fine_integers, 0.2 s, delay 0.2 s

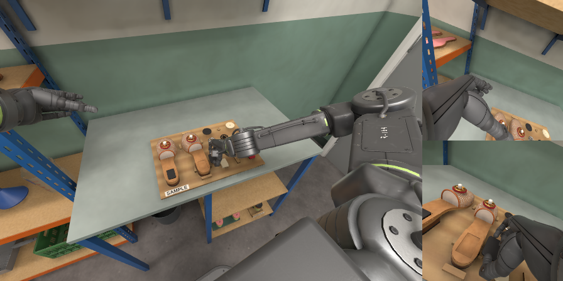R 461 -227 55, 6 30 -95, 98 -20 0, 22, tips 14 15 91, 14 63 91, 5 37 57, -8 35 51, -18 34 46. L 515 53 359, 19 -82 -55, -92 -34 18, 81, tips 13 10 103, 18 -89 104, 3 -89 105, -11 -90 102, -24 -88 86. Camera 124 -39 562, 60 -33 -73, -48 -88 0
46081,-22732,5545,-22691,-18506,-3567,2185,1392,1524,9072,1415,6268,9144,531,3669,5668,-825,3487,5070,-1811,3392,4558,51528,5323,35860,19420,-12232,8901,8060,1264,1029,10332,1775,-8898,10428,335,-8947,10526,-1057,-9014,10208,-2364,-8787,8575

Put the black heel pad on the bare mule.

45738,-22378,5532,-22019,-19119,-3571,683,1348,1764,9031,1453,5965,9048,532,3668,5677,-843,3454,5009,-1786,3390,4551,51526,5306,35874,19420,-12226,8914,8060,1264,1029,10332,1775,-8898,10428,335,-8947,10526,-1057,-9014,10208,-2364,-8787,8575
